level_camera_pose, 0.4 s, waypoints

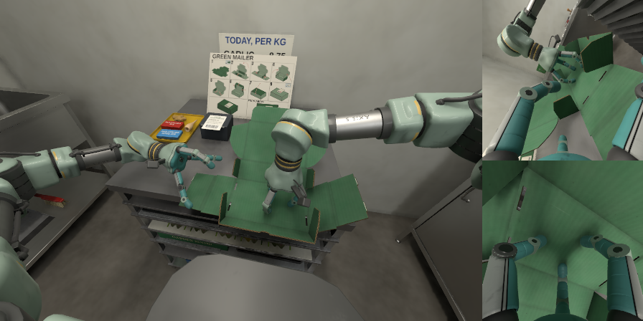R 107 435 314, -1 100 1, -98 -1 21, 60, tips 0 -37 146, 32 21 146, -33 19 147. L -87 351 363, 94 8 -33, -32 54 -78, 141, tips 0 111 126, 10 -6 147, -98 -56 127. Base. Head 11 41. Camera 1303, 0 66 75, 100 0 0
R527609329499600501402499521060t500500500i500500500m500500500 L478588341594508467468554422141t500500500i500500500m500500500 B500500500 E500500

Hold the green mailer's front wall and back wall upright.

R528612328500600500402500522063t500495502i503504503m503495500 L488596340594509467467548419141
